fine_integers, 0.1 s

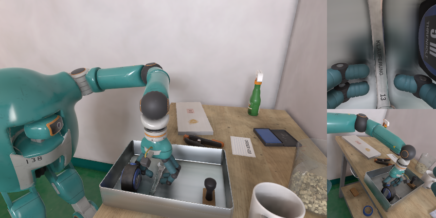R 324 -122 325, 37 88 -29, 90 -26 35, 126, tips 0 -75 146, 12 74 147, -12 74 147. L 556 124 9, -1 -1 -100, -97 -23 2, 27, tips 0 23 129, 12 -22 131, -12 -21 131. Camera 812 -192 400, -54 75 -38, 82 57 -3
32398,-12185,32502,-15774,-15425,-15040,12610,0,-7487,14559,1151,7361,14675,-1152,7361,14675,55576,12415,870,24478,-19447,-94,2712,0,2274,12944,1151,-2158,13055,-1151,-2138,13078

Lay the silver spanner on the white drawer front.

32403,-12183,32501,-15774,-15425,-15039,12610,0,-7487,14560,1152,7360,14675,-1151,7360,14675,55573,12408,299,24477,-19447,-97,2729,0,2343,12943,1151,-2168,13017,-1152,-2139,13047
